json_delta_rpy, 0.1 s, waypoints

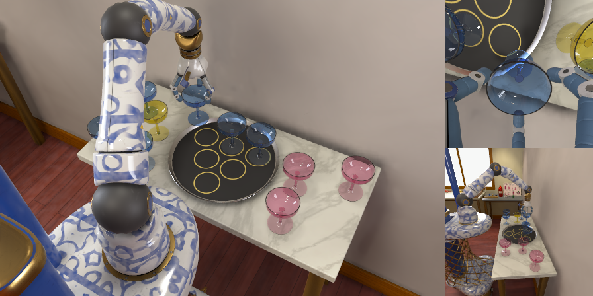R 575 173 145, 1 -1 -100, 20 98 0, 82, tips 0 -49 147, 43 25 146, -42 24 147. Base. Camera -230 -405 1011, 56 34 -75, 49 -87 -3

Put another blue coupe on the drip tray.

{"arm": {"position": {"x": -14.8, "y": -25.7, "z": 0.5}, "rotation": {"roll": -0.2, "pitch": 0.4, "yaw": -11.8}, "grip": 0.47, "thumb": {"thumb_x": 0.0, "thumb_y": 10.8, "thumb_z": -1.0}, "index": {"index_x": -14.6, "index_y": -8.9, "index_z": -2.0}, "middle": {"middle_x": 14.3, "middle_y": -7.8, "middle_z": -2.0}}, "base": {"forward": -0.3, "left": 0.1, "turn_left": 0.0}}
